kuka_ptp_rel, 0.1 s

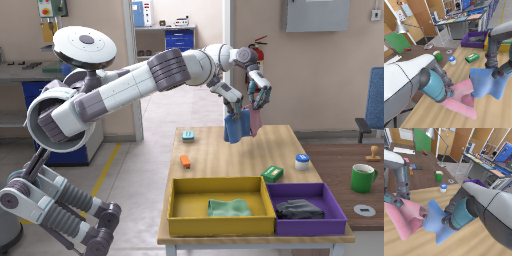R joints 154 17 -108 103 76 -88 135, 771 78 190, 19 19 -96, 71 -70 0, 2, tips 24 38 154, 29 62 154, 5 59 154. L joints 135 45 -91 77 117 -63 -11, 879 191 191, -17 -19 -97, -72 69 -1, 0, tips 24 -38 153, 31 -58 154, 6 -55 152. Torso joints 278. Base. Camera 621 -1490 757, -3 93 -37, 100 2 -3

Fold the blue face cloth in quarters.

R: PTP_REL {A1 0.03, A2 0.03, A3 0.08, A4 -0.10, A5 0.32, A6 -0.17, A7 -0.26}
R: GRIP(0.0)
L: PTP_REL {A1 0.42, A2 -0.27, A3 -0.57, A4 -0.46, A5 0.65, A6 -0.33, A7 -0.32}
SET_torso({t1 2.4})
